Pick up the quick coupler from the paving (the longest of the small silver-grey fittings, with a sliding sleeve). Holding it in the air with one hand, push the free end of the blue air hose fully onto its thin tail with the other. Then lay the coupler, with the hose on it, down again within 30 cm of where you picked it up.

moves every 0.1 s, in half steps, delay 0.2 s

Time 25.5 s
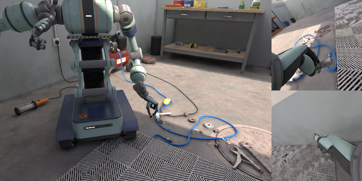C523 R421538443568564465446511416000t564596580i523580605m504584611r487578605e330529483 L534671542498597477400498500008t514467624i523442624m508445626r490457556e508587623

R536570525530486495500 L475436450480534498500i500505498
R538570525530488497500 L473438450478534498500
R540568522528488497500 L471442450478532496500
R544568522530488499500 L471444450478532496500e520478518
R546566522530488499500 L471446450476532496500e519480514
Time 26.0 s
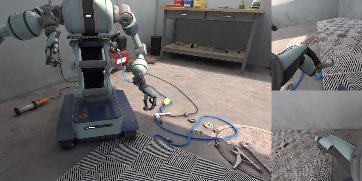C523 R429554451573567487456533416000t564596580i523580605m504584611r487578605e332536483 L528654530492592463404503528008t514467624i523444624m510445626r490457556e517580629

R546564522528488501500 L472450452476532496500e513484513
R546564522528488501500e495510509 L470452453475530494500e505490510
R548564522530488501500 L469454451475530492500t502477491i499504499m495515492e500494504
R550562520530490503500 L469460451475528492500e494500503
R550562520530490503500 L469462451473528492500
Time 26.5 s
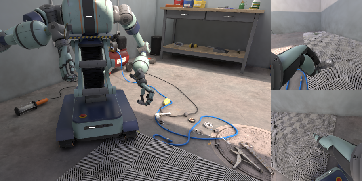C523 R442572459573567516466556424000t564596580i523580605m504584611r487578605e340543481 L519637515483582446418518554008t514467624i523444624m509445626r490457556e523577629

R552562519528490503500 L467464451473528492500i498510496
R552562519529490505500 L468468453475528490500t502486495i497515494m502504498
R554560519529492505500 L467470451475528488500
R554560517529492505500 L467474451473526488500i497516494m502505498
R556560517531492505500 L467476451473526486500
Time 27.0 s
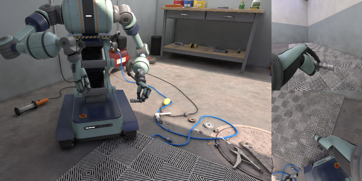C523 R455587466567562541469573439000t564596580i523580605m504584611r487578605e354550479 L510626501474570434436539566000t513460622i525439626m504454622r490457556e521580626

R556560517531492505500 L466480453475526486500t502484494i496517494m500507497
R556558517529494507500 L466482453474526484500
R556556517529494507500 L466486455474524484500
R556554517527494508500 L466488455474524484500t502481493
R551552513525496506500 L468490457476522484500e483516463
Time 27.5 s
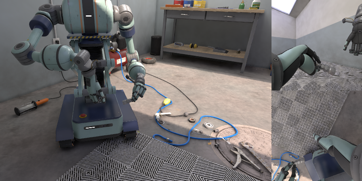C523 R468600472561553559469585457000t564596580i523580605m504584611r487578605e372557479 L502618489467559427457560568000t514462623i525441626m506456622r490457556e501591618

R543544510521496506500 L473492462481518486500e510508473
R533536507516498505500 L479496472485514487500e517504484
R520522502 L488500483491510493500
R508512497502500502500
hold
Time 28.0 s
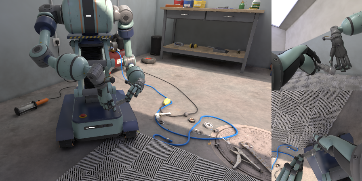C523 R480612477555541573466591475000t564596580i523580605m504584611r487578605e391561482 L493614478461549422479578560000t514462623i525441626m506456622r490457556e495597605

R504504496500500500500
R504506498500500498500
R504508496497496490500
R503510494492492483500 Lt503480493i496516494m499506497
R505510491490488477500
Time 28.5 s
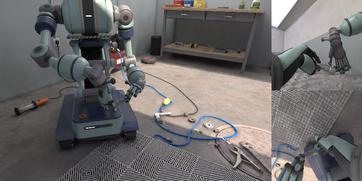C523 R480612477555541573467591475000t564596580i523580605m504584611r487578605e392561483 L493614478460549423480578560000t514462623i525441626m506456622r490457556e495597604

R507512491488488473500
R505514493487488471500 Lt504480492i495517493m499507496
R506512495489488469500
R508512495489486469500e442516507
R510514495487488471500
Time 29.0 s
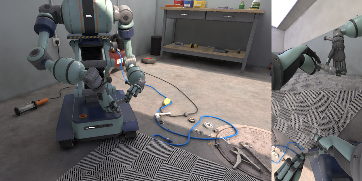C523 R481613476556535575492593463000t564596580i523580605m504584611r487578605e386565484 L493614478460549423480578560000t515462624i525441626m506456623r490457556e495597604

R510516497488488473500
R508514499490488475500
R510512499492490477500
R510514499492492479500
R510512499492492483500 Lt502478491i496519493m499505497
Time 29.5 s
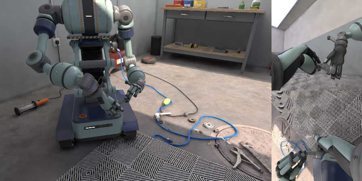C523 R482615476556529578517587455000t564596580i523580605m504584611r487578605e382570488 L493614478460549423480578560000t516463624i524441626m506457622r490457556e496597604

R508512499493492485500
R508510499495494484500
R506510499497496486500 Lt505479492i496518492m500506496
R506510499497496490500
R506508497497496492500
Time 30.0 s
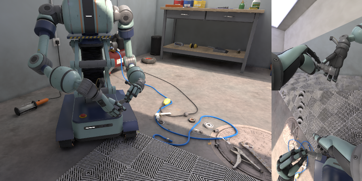C523 R484617477554525580535580451000t564596580i523580605m504584611r487578605e382573491 L493614478460549423480578560000t513462624i525442626m504457623r490457556e496597604

R504506498498498496500
hold
hold
hold
hold
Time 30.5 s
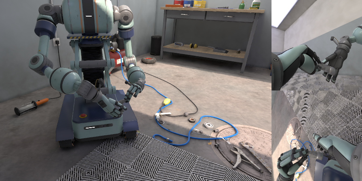C523 R484617477554524581541576450000t564596580i523580605m504584611r487578605e382574492 L493614478460549423480578560000t515463624i525442626m506457622r490457556e496597604

R504506496
R503508494
R505510493
hold
hold
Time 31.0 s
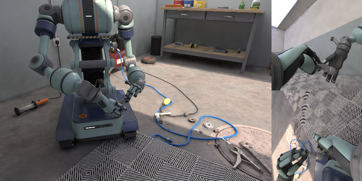C523 R484618477554524581541576450000t564596580i523580605m504584611r487578605e382574492 L493614478460549423480578560000t515463624i525442626m506457622r490457556e496597604

hold
R509510505
R515514515
R518514522
R516510523 L500506498
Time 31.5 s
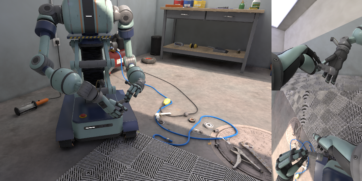C523 R485619478554524581541576450000t564596580i523580605m504584611r487578605e383575492 L493614478460549423480578560000t515463624i525442626m506457622r490457556e496597604

R512506525
R510502523
R508500519 Li495519492
R505500516
R503502510
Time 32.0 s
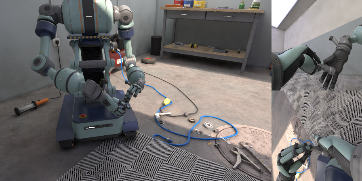C523 R488619485554524581541576450000t564596580i523580605m504584611r487578605e383577494 L493614478460549423480578560000t515463624i526442626m506457622r490457556e495597604

R504504504
R504504500
Ri500495498m500494498r500494498 Lt505478491
Ri500487493m500485492r501486492
Ri499487493r501487492
